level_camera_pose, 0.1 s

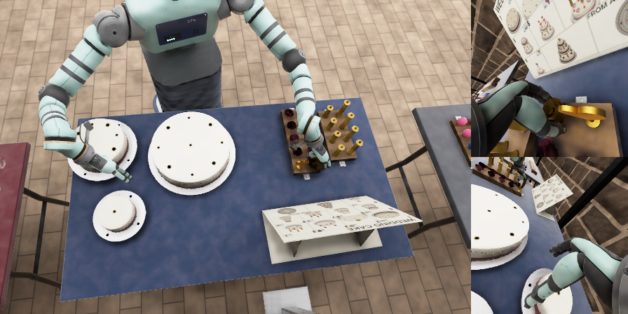R -339 923 341, 7 99 10, 85 -1 -53, 81, tips 13 -10 103, 18 89 104, 3 90 105. L 365 1065 438, 0 100 0, -79 0 62, 45, tips 13 -10 105, 18 -68 105, 3 -69 105. Base. Camera 1117, 4 92 39, 100 -5 0
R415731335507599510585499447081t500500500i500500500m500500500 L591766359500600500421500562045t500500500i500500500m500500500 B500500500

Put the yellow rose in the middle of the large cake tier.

L591762359500600500421501562029t501489499i500508499m500504499
